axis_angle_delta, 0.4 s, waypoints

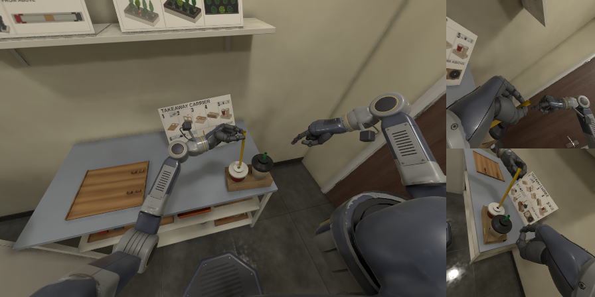R 409 -450 283, 0 0 -100, 72 69 0, 0, tips 33 78 95, 29 110 122, 6 40 64, -10 37 59, -22 37 55. L 484 -186 337, -43 -91 0, -91 43 0, 0, tips 15 -36 124, 16 -57 125, 7 -45 63, -10 -43 56, -22 -42 51. Base. Camera 109 -21 719, 64 -16 -75, -24 -97 0

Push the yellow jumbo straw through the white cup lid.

right position: 0.0 0.1 0.0; rotation: 0.09 -0.30 0.95 0.9; thumb: 0.0 0.0 0.1; index: 0.0 0.0 0.0; middle: 0.0 0.0 0.0; ring: 0.0 0.0 -0.1; little: 0.0 0.0 0.0
left position: 0.1 0.4 -0.2; rotation: 0.72 -0.53 -0.45 0.5; thumb: 0.1 -1.0 -0.3; index: 0.2 1.1 -0.4; middle: 0.0 0.0 0.0; ring: 0.0 0.0 0.0; little: 0.1 0.1 0.0
base: 0.0 0.0 0.0
